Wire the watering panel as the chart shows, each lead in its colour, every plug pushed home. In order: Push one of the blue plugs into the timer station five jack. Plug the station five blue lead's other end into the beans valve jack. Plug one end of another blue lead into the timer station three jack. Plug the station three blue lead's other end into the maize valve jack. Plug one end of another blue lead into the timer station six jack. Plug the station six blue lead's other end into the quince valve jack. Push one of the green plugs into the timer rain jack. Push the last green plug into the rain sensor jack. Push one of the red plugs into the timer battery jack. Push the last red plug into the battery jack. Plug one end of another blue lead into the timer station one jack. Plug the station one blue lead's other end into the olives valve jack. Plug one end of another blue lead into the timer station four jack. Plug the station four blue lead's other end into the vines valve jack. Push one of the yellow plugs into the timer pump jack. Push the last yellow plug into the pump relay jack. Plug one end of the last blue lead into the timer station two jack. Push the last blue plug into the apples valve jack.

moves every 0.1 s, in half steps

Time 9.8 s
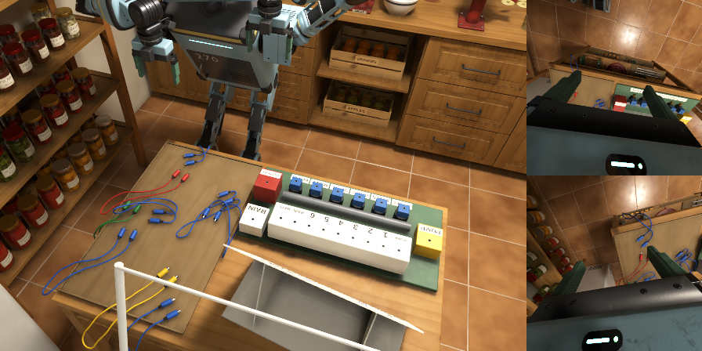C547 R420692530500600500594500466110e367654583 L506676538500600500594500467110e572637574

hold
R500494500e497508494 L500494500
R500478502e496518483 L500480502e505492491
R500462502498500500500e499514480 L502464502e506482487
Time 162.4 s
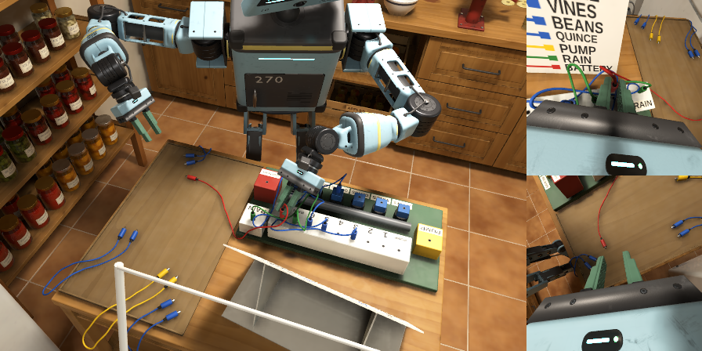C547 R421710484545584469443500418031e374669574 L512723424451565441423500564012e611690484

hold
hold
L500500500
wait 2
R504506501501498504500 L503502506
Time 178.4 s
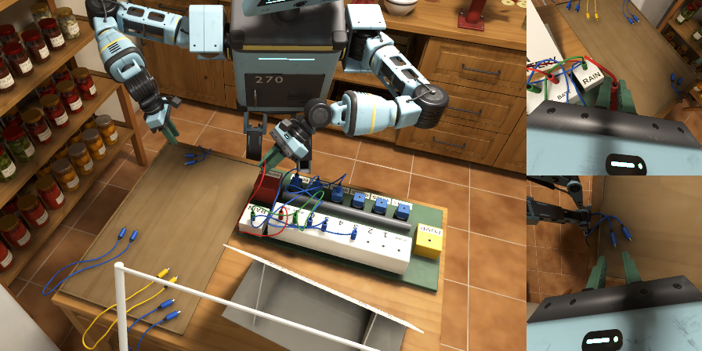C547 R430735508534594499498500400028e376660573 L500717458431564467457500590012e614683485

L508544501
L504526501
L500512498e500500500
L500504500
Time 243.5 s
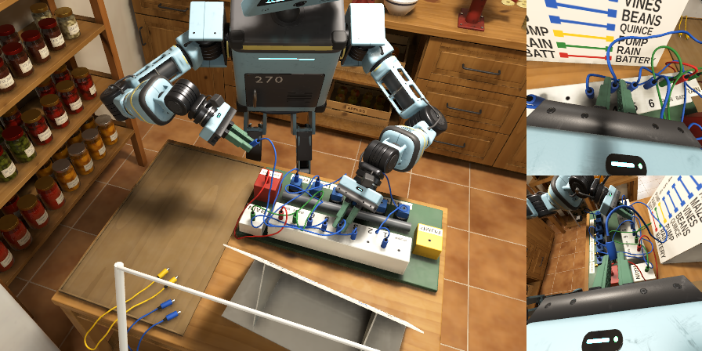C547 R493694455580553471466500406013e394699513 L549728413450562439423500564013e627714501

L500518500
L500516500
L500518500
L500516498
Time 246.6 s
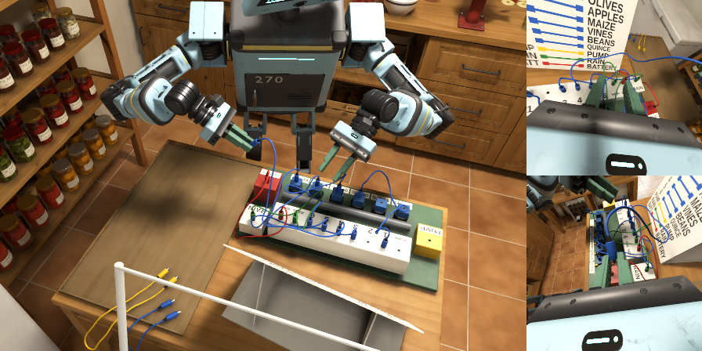C547 R493694455580553471466500406013e394699513 L538697434437555445428486568034e629707499

L426486557508514533500
L426486557508514533500
L428486559508514535500
L428488559508514535500
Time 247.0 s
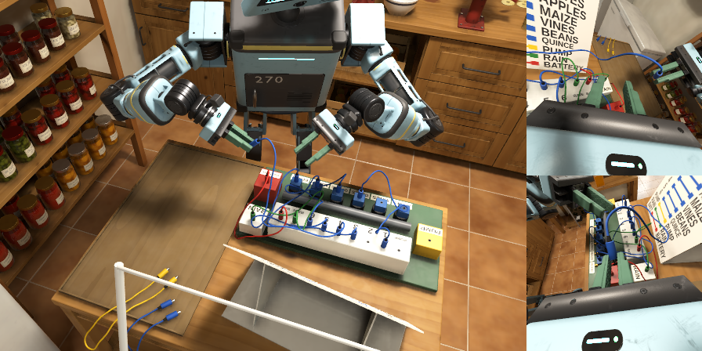C547 R493694455580553471466500406013e394699513 L522694447420540455442465573034e623715500

L430488558508514533500e467542506
L433486554508512531500
L444488545507510527500
L459492533505508521500
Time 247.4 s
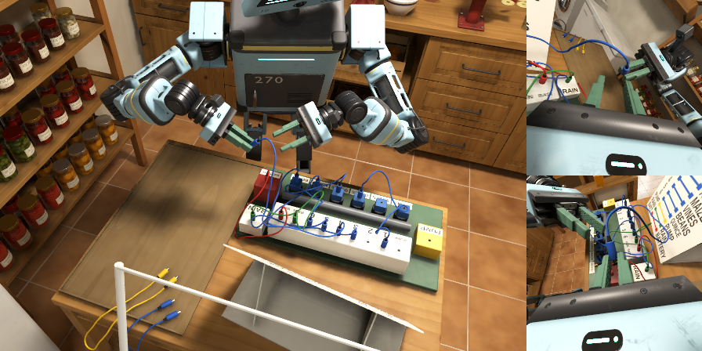C547 R493694455580553471466500406013e394700513 L508691459409522465458449576034e615724501

L480496518
L493498507
hold
hold
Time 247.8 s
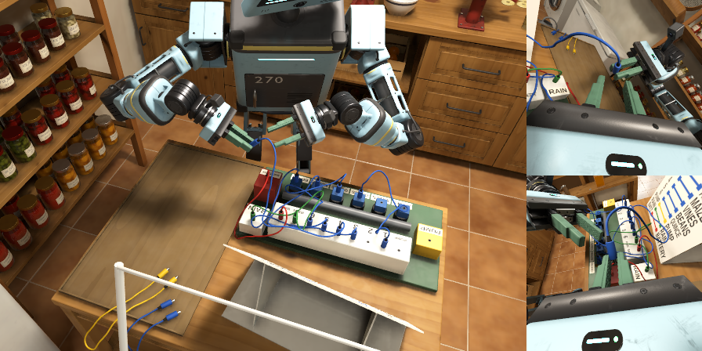C547 R493694455580553471466500406013e394699513 L505690461408519467462447576034e613727501

hold
L491498495
L479494487500500502500
L464490479
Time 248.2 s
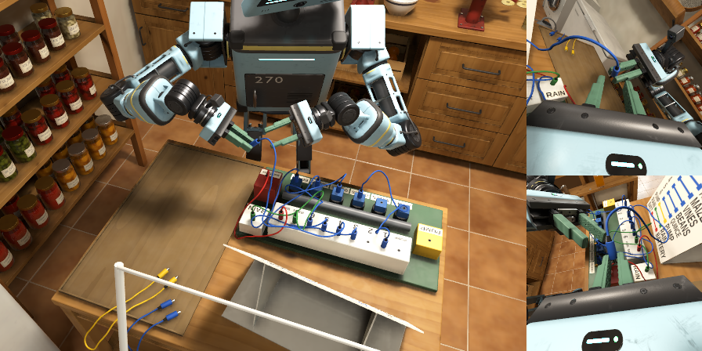C547 R493694455580553471466500406013e394700513 L502689459407518467463446576034e611726500

L455488472
L458492479
L469500488
L483504494
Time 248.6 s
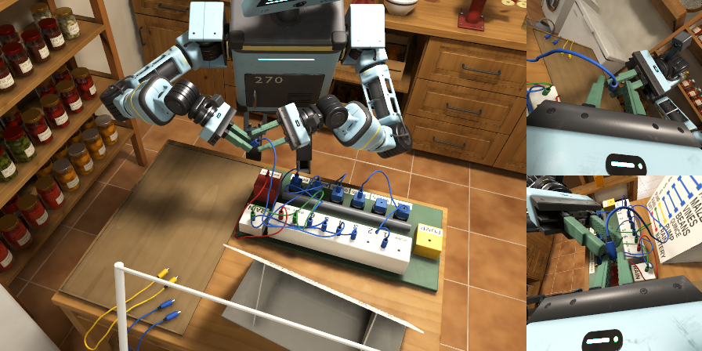C547 R493694455580553471466500406013e394700513 L494688455407518467463447576034e603725496

L492502497
hold
hold
L500500500500500500466
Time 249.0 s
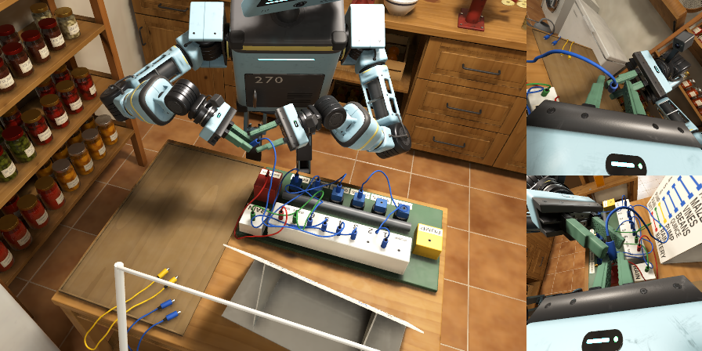C547 R493694455580553471466500406013e394700513 L494688455407518467463447576031e602725496

hold
hold
hold
R500500498500500500515 L500500502
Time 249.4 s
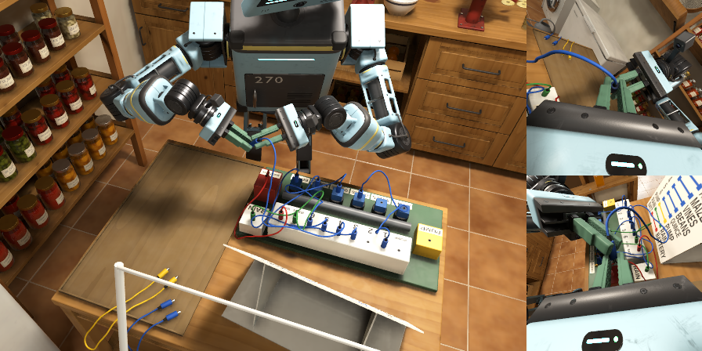C547 R493694455580553471466500406013e394699513 L494689455407518467462447576013e602725496

hold
hold
hold
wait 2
R485496506 L508494499
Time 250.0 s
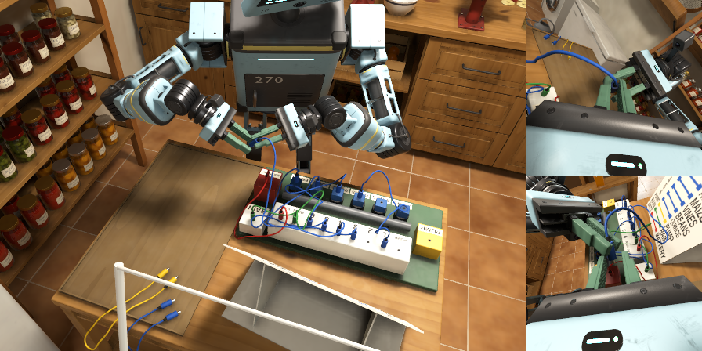C547 R493694455580553471466500406028e394699513 L494688455407518467463447576013e602725496

R469492508500502500503 L520488499
R451494502503504506500 L543486497499502494500
R443498491506508513500 L565490494496504487500
R446508469512514520500 L586500487490506481500e580458508
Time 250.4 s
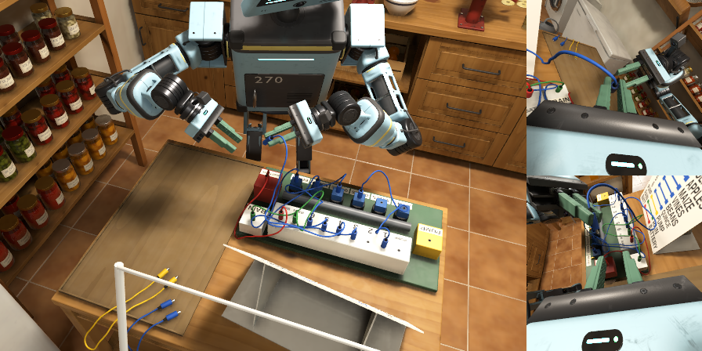C547 R482693455575558469462501408031e390697517 L505686454408523468461451578013e609722496

R452518451515518524500 L601512483487508474500
R455524444517520526500 L609520482486508470500
R455528444515520528500 L611522482486508468500
R455530444513522528500 L609520482486508468500
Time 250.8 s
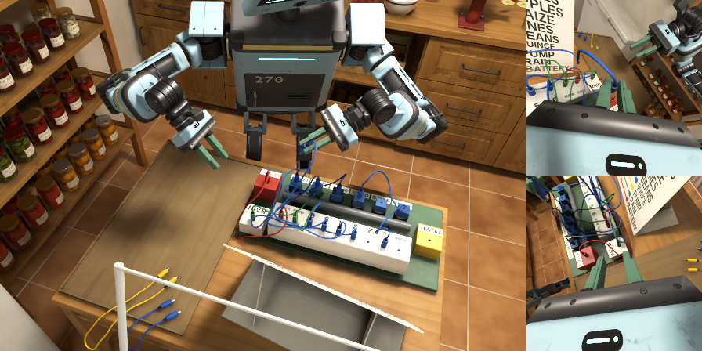C547 R473698444560573468450502413031e393692512 L525690450413538469456466583013e627713501

R455534444513524528500 L609520480486508468500
R455536444513524528500 L609522480486508468500
R455538444513522528500 L609522480486508468500
R455542444511524528500 L609524480486506470500
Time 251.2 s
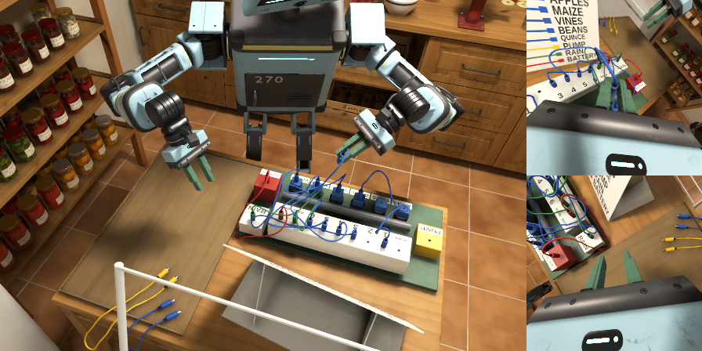C547 R462707430535588467435498424031e398689505 L552695446423556469456489589013e640706508

R453546446509524527500 L605528481487506472500
R453548446509524527500 L595542484493504479500
R453550444509526527500 L585558485496502487500
R455556444507526527500 L577572484
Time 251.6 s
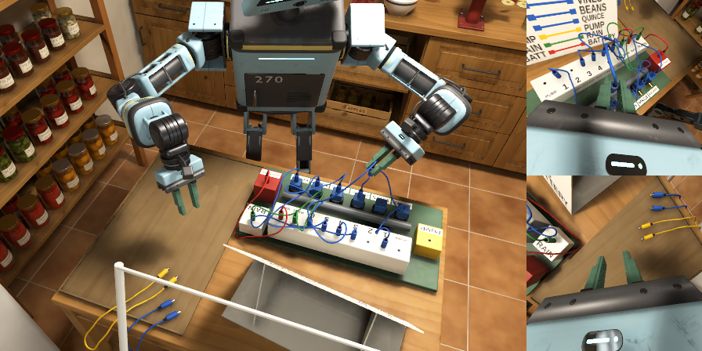C547 R453716420514594469424490436031e405687498 L570704442430564467457499590013e648704517

R455558446504524529500 L568578487498500498500
R453562446504524529500 L554582491
R454562448503524527500 L537578493
R461556455501522524500 L521562495
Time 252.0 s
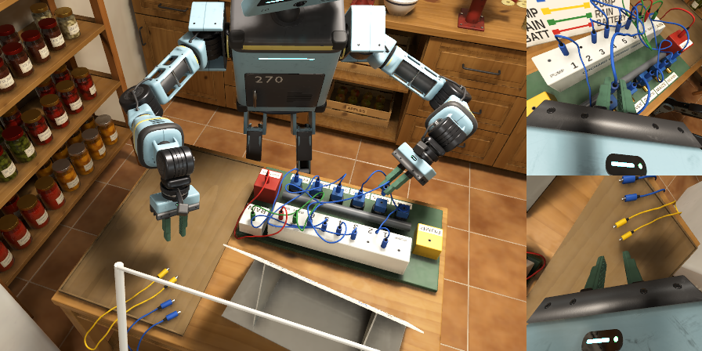C547 R442730407486595473417474451031e415688492 L583723440431564467457500590013e651708525

R468544464501518520500 L508546497
R483526478500510512500 L502526500
R493512489498510504500
R499504496489544489500
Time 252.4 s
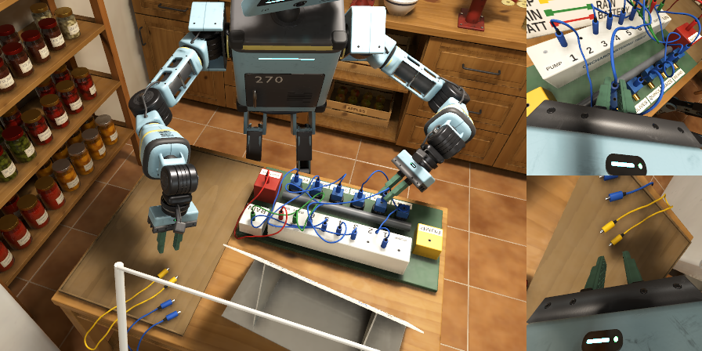C547 R438735403477594475413468462031e422689488 L583727440431564467457500590013e651710527

R500502500481582477500 L498500500
R500500500475598473500
R502500500475602473500
R500500500475604473500
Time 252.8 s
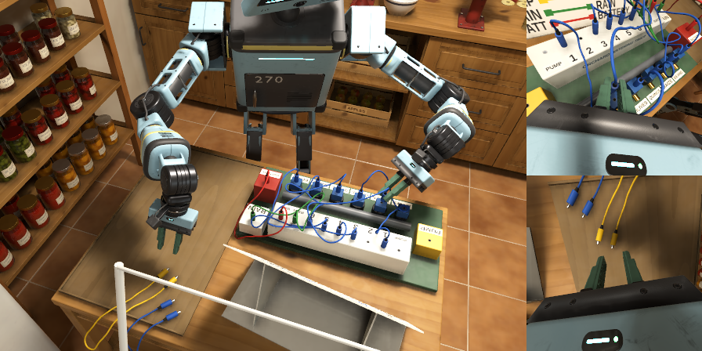C547 R439735403477594475407487535031e423691488 L583727440431564467457500590013e651710527

R500502500477596473500
R500500500486560482500
R500498500495522493500
R500500500
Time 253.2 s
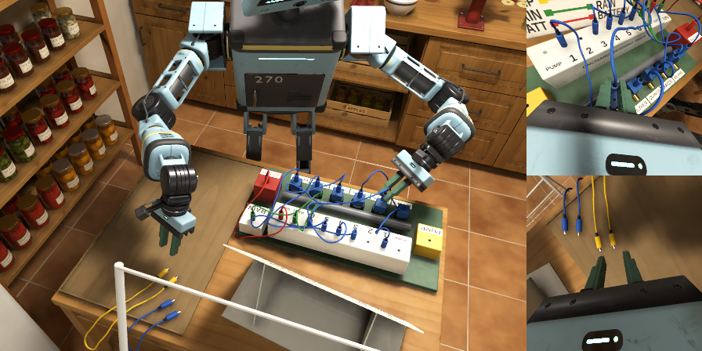C547 R439735403477594475426500567031e424693488 L583727440431564467457500590013e651710527

hold
R498504500500500502497 L502502502
R497516496 L503506506
R493532489 L505508511
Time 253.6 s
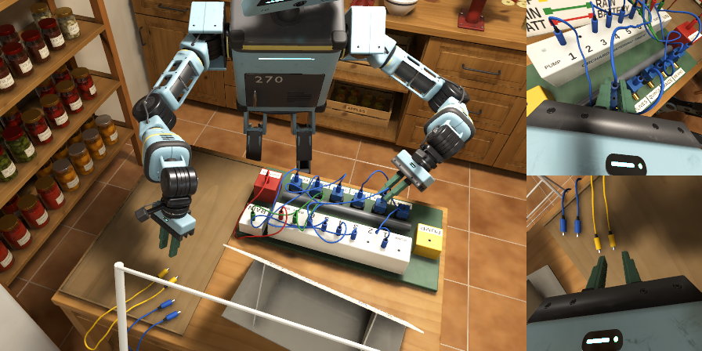C547 R438737402477594475426499567028e424694488 L584728441431564467457500590013e652710527

R488554482500498500500 L506512515
R484568480 L508516519
R486564484 L504516513
R493550491 L503516506
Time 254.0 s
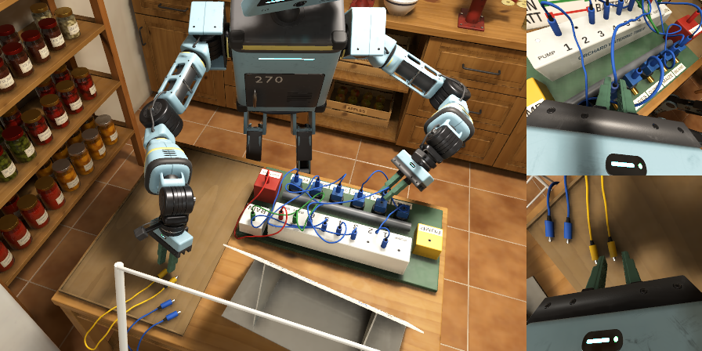C547 R435750399477594475425499566028e428697487 L585731444431564467457500590013e653709531

R497534496 L500518502
R500520498500500500472 L500520500
L502516500
L502514500
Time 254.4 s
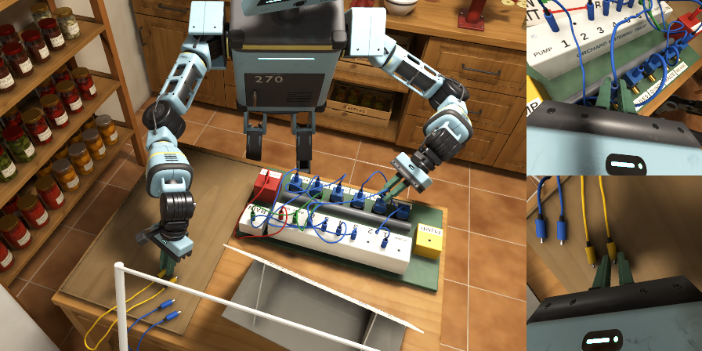C547 R435754399477594475425499567013e430699487 L585733444430564467457500590013e653710532

R500502500 L500514500
hold
hold
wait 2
R500488498 L500514500
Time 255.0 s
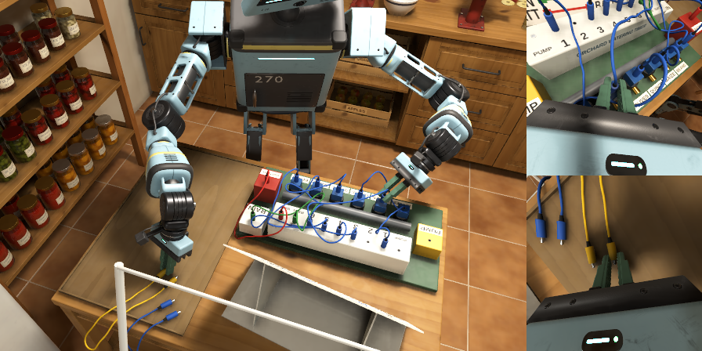C547 R435754399477594475425499566013e430699487 L585734444430563467457500590013e653710532

R500472498 L500518500
R500452498 L500522500
R500446498 L500526500
R500458498
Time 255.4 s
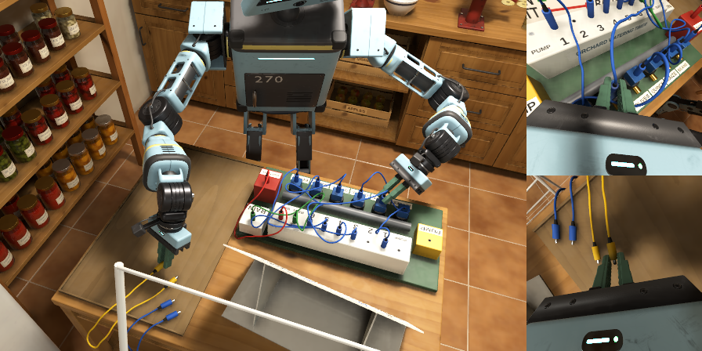C547 R435744399477594475425500567013e428696487 L585735444430563466457501590013e653711532

R500478498
hold
hold
hold
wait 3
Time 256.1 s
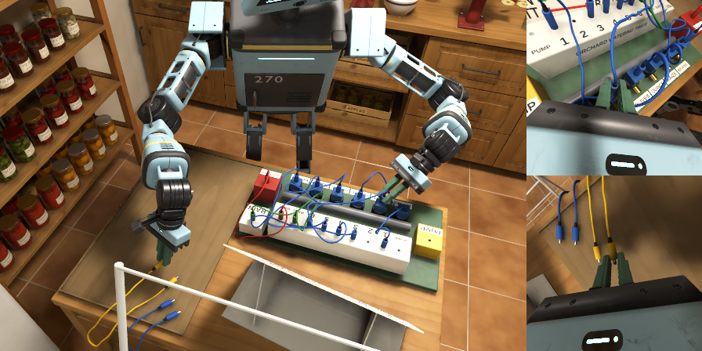C547 R435743399477594475425499567013e428694487 L585735444430563466457501590013e653711532

R502500496
hold
hold
hold
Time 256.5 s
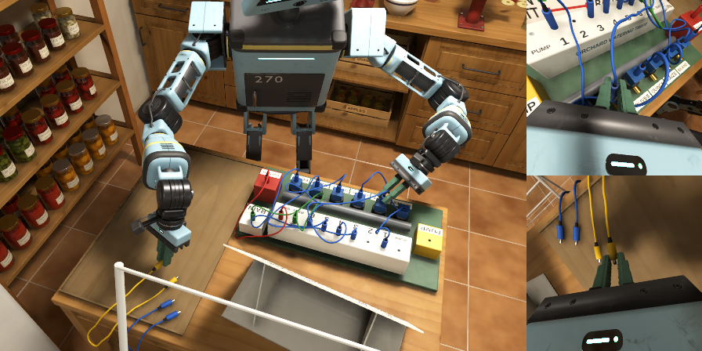C547 R435742399477594475425499567013e428694487 L585735444430563466457501590012e653711532

R503494504498494498500 L500512500
R508484513497488496500 L500506500502500498510
R515468526495480493500 L500504500
R522454535493472491500 L502498500
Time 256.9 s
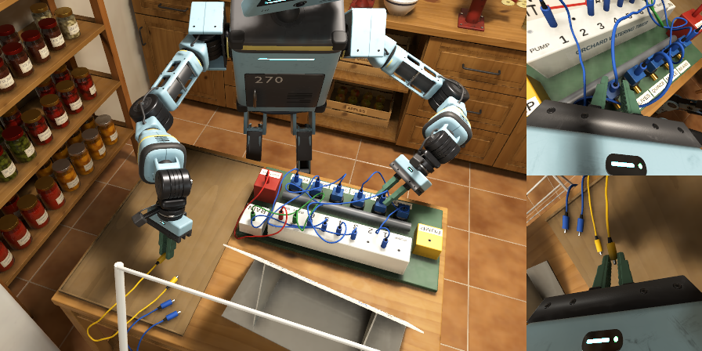C547 R438737402483594469418504557013e421695490 L585735444431564467457500590022e653711532

R525446543491466491500 L509488505
R525448543491464491500 L517478510
R525450543491466491500 L525458513
R527454544489466491500 L524438517
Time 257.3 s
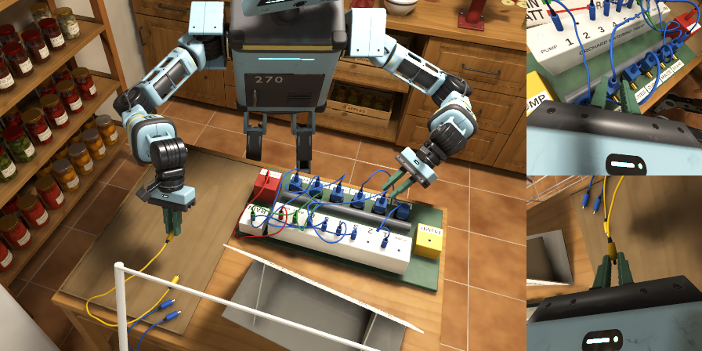C547 R443726412498592460407513534013e408695498 L589728446431564467457500590022e655708534

R527456544487466492500 L502422514
R525458543487466492500 L474416511500502500511
R525458541485466492500 L455410506
R527460542485466492500 L443412505502500500500
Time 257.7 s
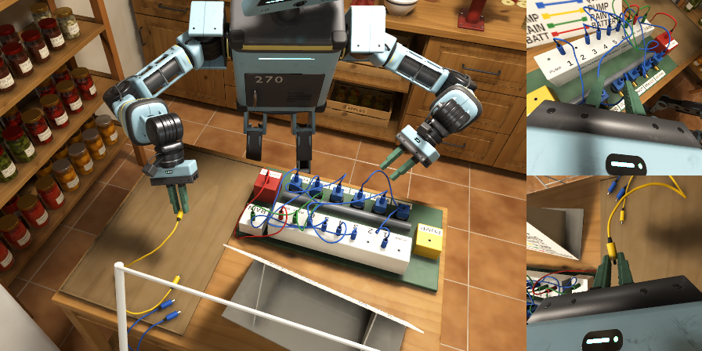C547 R449717421515586452403521508013e399695506 L583710448431564467457500590033e656703531

R527464544483466494500 L431428505505500505500
R527466544480468495500e462496542 L419448506507502511500
R527468544480470495500e465492540 L402472506512504516500
R525468543480470495500 L392488508516506520500
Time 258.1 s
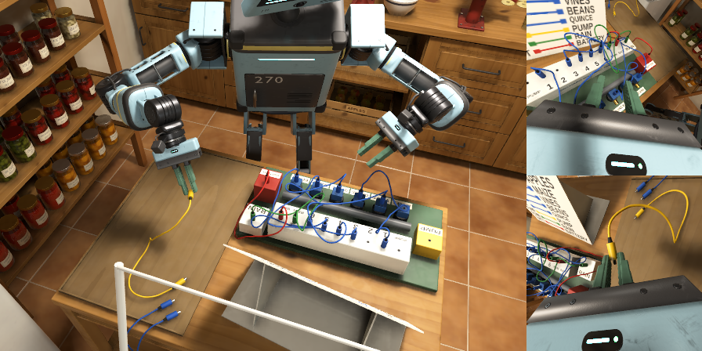C547 R454709431530578445404523482013e391694514 L564700450425560473460490591033e649704518

R525472543478470495500 L388496510517506522500
R525476543478470495500 L388498510517506522500
R525478543476470497500 L388498510517506522500
R525478543474472497500 L388498508517506522500
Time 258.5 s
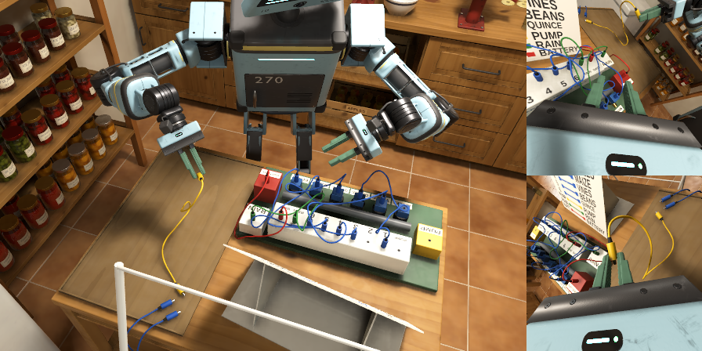C547 R460704440544567441412520457013e385693523 L539700452414549484467472590033e637710507

R526480546474474497500 L388496508515506522500
R524482545474474497500 L388496510515506522500
R524484545474474499500 L390498510517506522500
R525486543472476498500 L390498508517506522500
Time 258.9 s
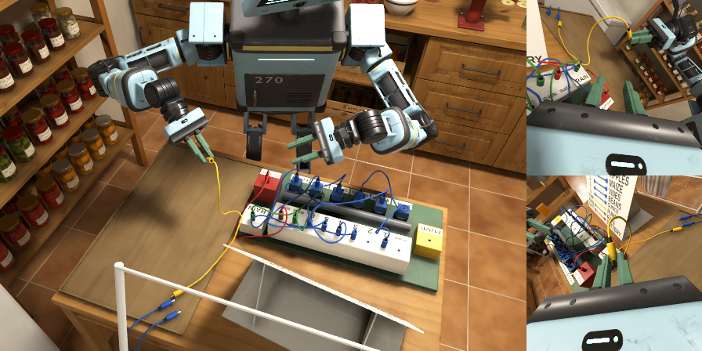C547 R464701449555556439421513440013e380692533 L518699453408538493476458587033e621717499

R525492541472478498500 L388496508517504524500
R526496536474480497500 L390496508517504522500
R530502518480484497500 L400496507516504520500
R531508498488490498500 L417496505512504518500
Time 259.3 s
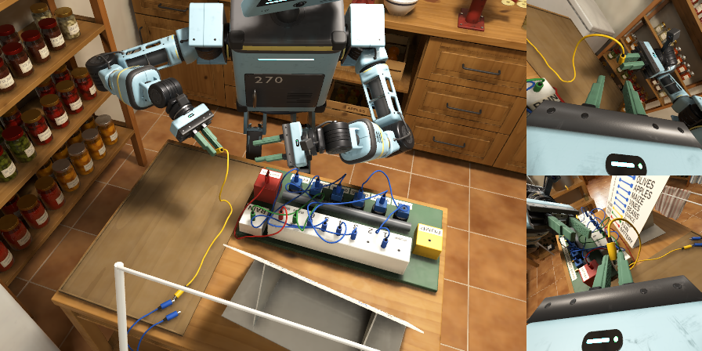C547 R471700456566543438431501427013e378691539 L492698455402521501489443581033e603723494

R523510491 L445498503509502511500
R513506492 L473500503505500507500
L492500501
hold
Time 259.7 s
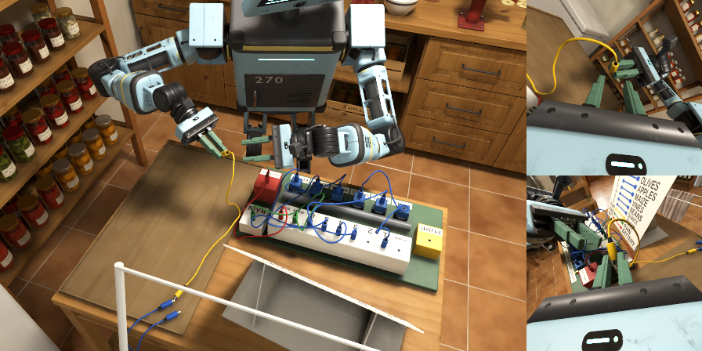C547 R474701454566542438432500427013e379694536 L487698456401517502492440579033e596725494

hold
hold
hold
hold
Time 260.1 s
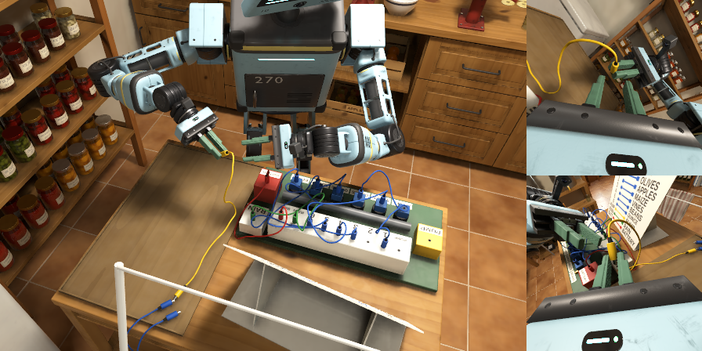C547 R474701454566542438432500427013e379694536 L487698456401517502491440580033e596724494

R498500502
hold
R500500500
hold
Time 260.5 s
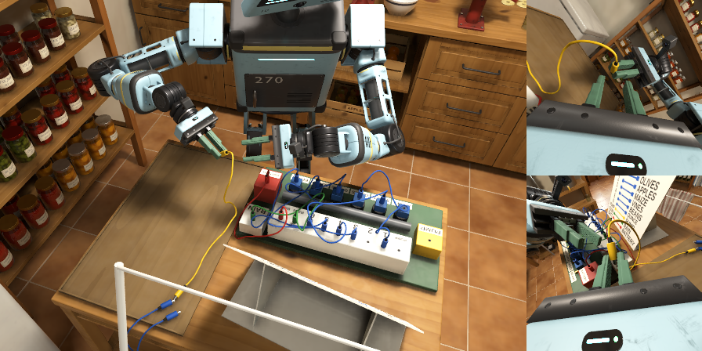C547 R473701454566542438432500427013e379694537 L487698456401517502491440580033e596724494

hold
hold
L488498496
L477494493
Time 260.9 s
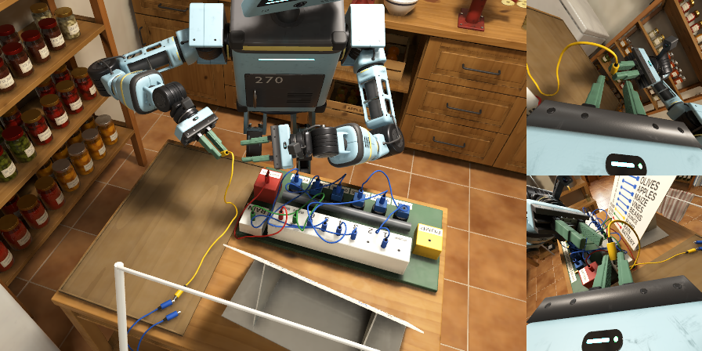C547 R473701454566542438432500427013e379694537 L485697455401517502491440580033e596724494

L459490489500502500500
L447492485
L451496490
L464502495
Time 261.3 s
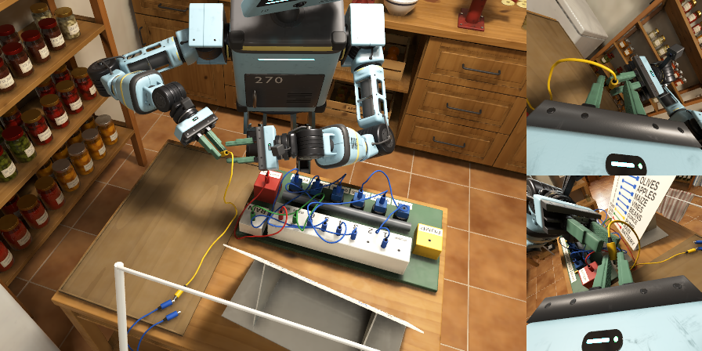C547 R473701454566542438432500427013e379694536 L475696453401517503492440580033e587721491

L482502500
L494502501
hold
hold
L500500500500500500466
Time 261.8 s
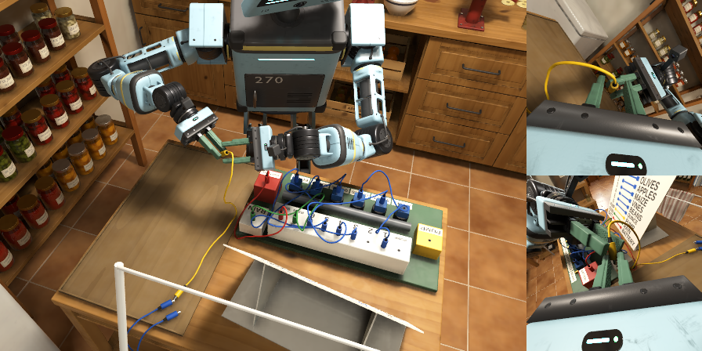C547 R473701454566542438432500427013e379694537 L474696453401517503492440580033e585721490

hold
hold
hold
R500500500500500500515
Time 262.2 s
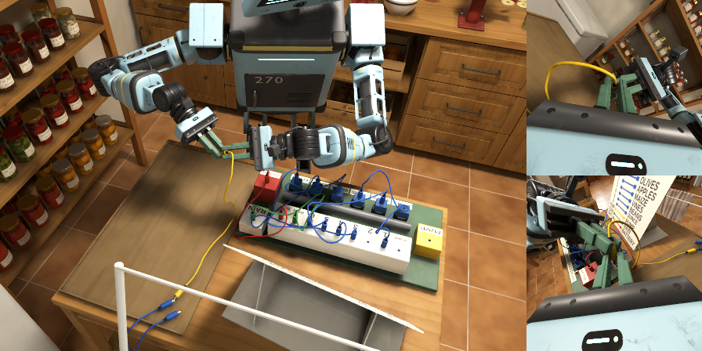C547 R473701454566542438432500427013e379694537 L474696453401517503492440580013e585721490

hold
hold
hold
hold
hold
